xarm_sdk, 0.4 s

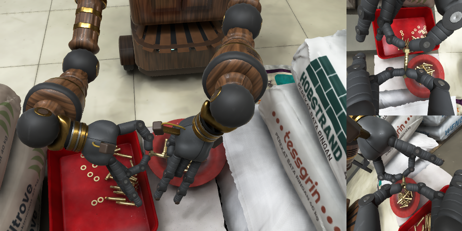R 691 -133 369, 4 88 -47, 78 -32 -54, 7, tips 0 -14 129, 23 102 129, 0 11 131, -23 102 129. L 693 -95 342, -14 -47 -87, -99 11 10, 0, tips 0 11 128, 23 -88 141, 0 -6 130, -23 -88 141. Camera 1101 -125 992, -63 6 -77, 11 99 -1
right.set_servo_cartesian([690.9, -133.2, 368.5, -131.0, -44.4, 28.7])
right.set_gripper_position(50)
right.move_thumb(0.0, -13.7, 129.2)
right.move_index(23.0, 102.5, 129.4)
right.move_middle(0.0, 11.5, 131.0)
right.move_ring(-23.0, 102.2, 129.5)
left.set_servo_cartesian([692.7, -95.0, 342.1, 173.6, -28.8, -93.3])
left.set_gripper_position(0)
left.move_thumb(0.0, 11.5, 128.4)
left.move_index(23.0, -87.5, 140.9)
left.move_middle(0.0, -5.9, 129.5)
left.move_ring(-23.0, -87.5, 140.9)

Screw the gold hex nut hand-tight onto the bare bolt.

right.set_servo_cartesian([690.1, -133.1, 368.1, -120.8, -24.5, 11.2])
right.set_gripper_position(0)
right.move_thumb(0.0, -9.7, 126.2)
right.move_index(23.0, 94.3, 135.5)
right.move_middle(0.0, 4.2, 126.1)
right.move_ring(-23.0, 96.2, 134.5)
left.set_servo_cartesian([692.6, -95.0, 342.2, 173.6, -28.8, -93.3])
left.move_thumb(0.0, 0.3, 122.0)
left.move_index(23.0, -87.3, 141.1)
left.move_middle(0.0, 12.9, 114.9)
left.move_ring(-23.0, -87.3, 141.1)
